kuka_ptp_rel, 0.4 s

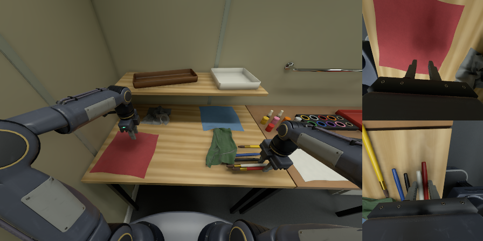R joints 11 -4 -8 114 -22 64 -103, 318 -366 41, 1 0 -100, -100 -4 -1, 28. L joints -2 18 6 89 -22 77 -76, 459 233 91, 0 0 -100, 100 0 0, 30. Torso joints 310. Base. Head 0 42. Camera 55 0 550, 74 0 -67, 0 -100 0

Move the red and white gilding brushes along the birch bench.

R: PTP_REL {A1 0.86, A2 0.67, A3 -0.94, A4 2.05, A5 -0.35, A6 -3.11, A7 1.11}
R: GRIP(22.1)
